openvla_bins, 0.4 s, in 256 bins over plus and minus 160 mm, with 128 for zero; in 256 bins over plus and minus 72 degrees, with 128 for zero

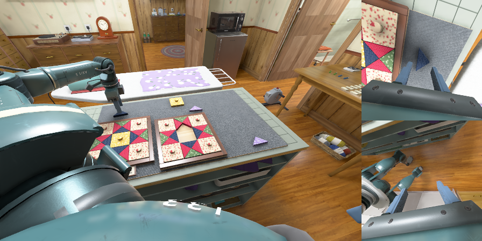R 358 166 254, -22 76 62, 93 -3 37, 75. L -310 -68 681, 0 74 68, -26 -65 71, 49. Base. Head 38 43. Camera 470, 0 -73 -68

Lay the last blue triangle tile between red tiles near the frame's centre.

128 128 128 128 128 128 174 122 131 133 128 125 125 113 128 128 128 128 128
